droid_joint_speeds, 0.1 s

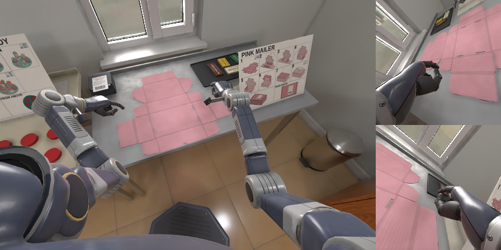R joints -10 35 -9 61 5 -38 0, 684 -26 837, 33 10 -94, 89 28 35, 0, tips 33 78 95, 29 110 121, 5 40 64, -10 38 59, -22 38 55. L joints 35 29 19 83 32 -98 -68, 461 435 852, 8 -4 -100, -91 42 -9, 0, tips 32 -78 94, 29 -110 121, 5 -40 64, -10 -38 59, -22 -38 55. Torso joints 580. Base. Head 10 57. Camera 104 14 1429, 54 10 -84, 18 -98 0

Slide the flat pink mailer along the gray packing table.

[-0.05, 0.10, -0.02, -0.60, 0.05, 0.54, -0.04, 1.00, 0.000, 0.000, 0.000, 0.000, 0.000, 0.000, 0.000, 0.000, 0.000, 0.000, 0.000, 0.000, 0.000, 0.000, 0.000, 0.01, -0.04, 0.00, -0.42, 0.00, 0.38, -0.25, 1.00, 0.000, 0.000, 0.000, 0.000, 0.000, 0.000, 0.000, 0.000, 0.000, 0.000, 0.000, 0.000, 0.000, 0.000, 0.000, 0.002, 0.000, 0.000, 0.00, 0.00, 0.00]
